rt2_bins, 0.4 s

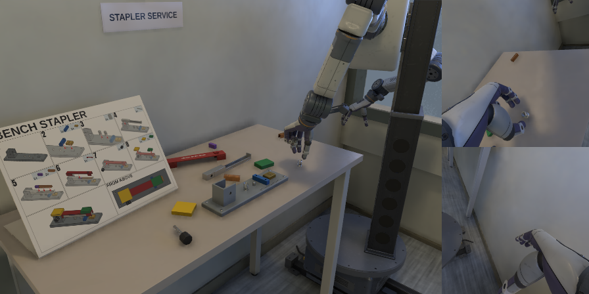R 100 -380 710, 0 0 -100, 97 26 0, 96, tips 15 -12 123, 21 106 124, 4 106 125, -13 107 122, -28 104 102. L 199 458 852, 0 0 -100, -64 77 0, 37, tips 15 -21 124, 24 -73 125, 6 -72 125, -10 -40 66, -21 -39 60. Base. Camera -40 1607 1339, 39 -84 -38, -91 -42 0

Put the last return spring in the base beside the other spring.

0 128 128 128 128 128 128 0 128 128 128 128 128 128 128 128 128 128 128 128 128 128 128 128 128 106 128 128 128 190 128 125 128 128 133 128 128 133 128 128 128 128 128 128 128 128 128 128
